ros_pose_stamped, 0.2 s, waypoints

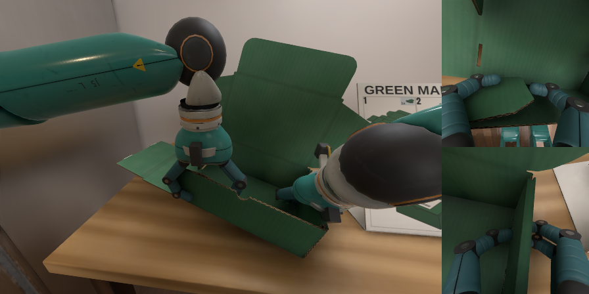R 496 -124 21, 64 -1 -77, -5 -100 -2, 6, tips 0 -11 130, 12 15 132, -12 9 130. L 432 72 65, 9 0 -100, -3 -100 0, 44, tips 0 30 129, 12 -30 131, -12 -32 131. Base. Head 8 23. Camera 199 13 271, 91 13 -39, 14 -99 0
right_pose: {position: {x: 0.4964, y: -0.1240, z: 0.0214}, orientation: {x: -0.940, y: 0.028, z: -0.341, w: 0.003}}
right_gripper: {position: 0.0062}
right_thumb: {thumb_x: 0.0000, thumb_y: -0.0112, thumb_z: 0.1301}
right_index: {index_x: 0.0115, index_y: 0.0147, index_z: 0.1321}
right_middle: {middle_x: -0.0115, middle_y: 0.0095, middle_z: 0.1297}
left_pose: {position: {x: 0.4316, y: 0.0716, z: 0.0647}, orientation: {x: 0.999, y: -0.014, z: 0.044, w: 0.001}}
left_gripper: {position: 0.0440}
left_thumb: {thumb_x: 0.0000, thumb_y: 0.0302, thumb_z: 0.1291}
left_index: {index_x: 0.0115, index_y: -0.0301, index_z: 0.1308}
left_middle: {middle_x: -0.0115, middle_y: -0.0317, middle_z: 0.1314}
base: {forward: 0.0000, left: 0.0000, turn_left: 0.000}
head: {pan: 0.139, tilt: 0.401}

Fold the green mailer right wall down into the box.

right_pose: {position: {x: 0.4974, y: -0.1262, z: 0.0168}, orientation: {x: -0.934, y: 0.028, z: -0.356, w: -0.004}}
right_gripper: {position: 0.0000}
right_thumb: {thumb_x: 0.0000, thumb_y: 0.0000, thumb_z: 0.1231}
right_index: {index_x: 0.0115, index_y: 0.0019, index_z: 0.1247}
right_middle: {middle_x: -0.0115, middle_y: 0.0057, middle_z: 0.1276}
left_pose: {position: {x: 0.4346, y: 0.0710, z: 0.0876}, orientation: {x: 0.999, y: -0.014, z: 0.036, w: 0.003}}
left_gripper: {position: 0.0409}
left_thumb: {thumb_x: 0.0000, thumb_y: 0.0301, thumb_z: 0.1292}
left_index: {index_x: 0.0115, index_y: -0.0272, index_z: 0.1301}
left_middle: {middle_x: -0.0115, middle_y: -0.0281, middle_z: 0.1301}
head: {pan: 0.137, tilt: 0.401}
